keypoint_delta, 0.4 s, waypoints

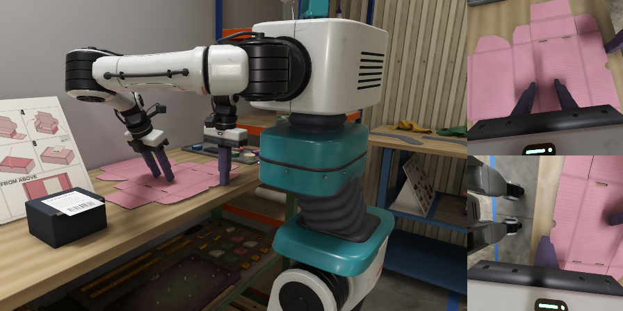R -23 345 978, -1 100 2, -81 -2 59, 0. L -217 343 1024, 25 90 36, 81 1 -58, 50. Base. Camera 361, 0 26 97, 100 -1 0

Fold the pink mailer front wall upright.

R506473496461499526455489530 L501511499504502495497502500
